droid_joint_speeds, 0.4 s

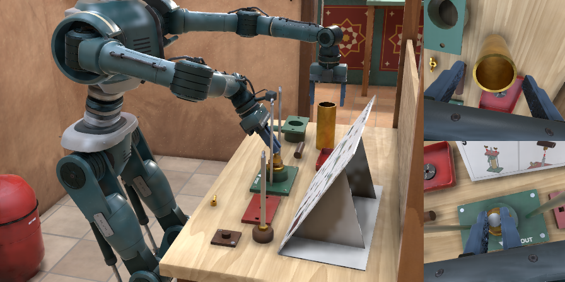R joints 82 15 -107 102 42 -76 -80, 490 -7 107, 58 0 -82, -1 -100 0, 17. L joints 84 33 -87 56 86 -87 -67, 603 280 161, 0 0 -100, 100 0 0, 82. Torso joints 420. Base. Camera 743 -1390 681, -28 89 -37, 96 29 -3

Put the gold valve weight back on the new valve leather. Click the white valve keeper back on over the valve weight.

[-0.02, 0.00, -0.01, -0.01, -0.02, 0.01, 0.01, 0.94, -0.05, -0.02, 0.00, -0.03, -0.02, 0.04, -0.01, 0.25, 0.000, 0.000, 0.000, 0.000]
